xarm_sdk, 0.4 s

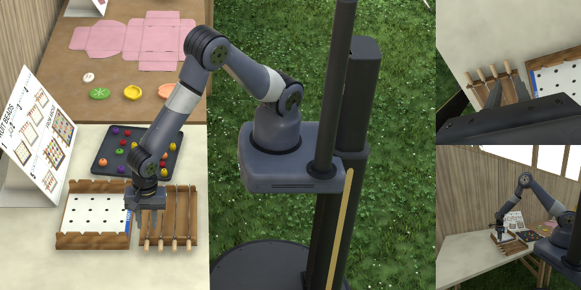R 447 293 93, 0 0 -100, 100 -1 0, 30. Base. Camera 316 1633 1376, -4 -80 -60, -100 3 2
arm.set_servo_cartesian([447.0, 293.3, 93.5, 179.9, 0.0, 89.4])
arm.set_gripper_position(229)
base.move(0.0, 0.0, 0.0)

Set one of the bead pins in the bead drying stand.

arm.set_servo_cartesian([447.7, 297.5, 80.3, 179.9, 0.0, 89.4])
arm.set_gripper_position(206)
base.move(0.1, -0.1, 0.0)
